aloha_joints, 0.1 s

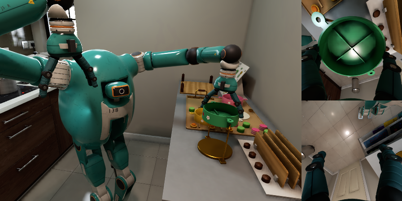R joints 109 95 -56 119 129 -113 -31, 289 -301 356, 0 0 -100, 0 100 0, 126, tips 0 -75 146, 12 74 147, -12 74 147. L joints 98 53 -70 72 -83 99 41, 557 213 203, 0 0 -100, 100 0 0, 126, tips 0 82 141, 12 -80 143, -12 -80 143. Torso joints 481. Base. Camera 801 -537 519, -61 71 -36, 75 66 3
[1.713, 0.932, -1.215, 1.258, -1.449, 1.720, 0.707, 1.00, 0.000, 0.082, 0.141, 0.012, -0.080, 0.143, -0.012, -0.080, 0.143, 1.901, 1.660, -0.973, 2.075, 2.244, -1.966, -0.542, 1.00, 0.000, -0.075, 0.146, 0.012, 0.074, 0.147, -0.012, 0.074, 0.147, 0.481, 0.000, 0.000, 0.000]

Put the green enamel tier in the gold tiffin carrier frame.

[1.698, 0.938, -1.216, 1.274, -1.456, 1.700, 0.719, 1.00, 0.000, 0.053, 0.150, 0.012, -0.057, 0.150, -0.012, -0.057, 0.151, 1.900, 1.660, -0.974, 2.075, 2.244, -1.966, -0.542, 1.00, 0.000, -0.075, 0.146, 0.012, 0.074, 0.147, -0.012, 0.074, 0.147, 0.481, 0.000, 0.000, 0.000]
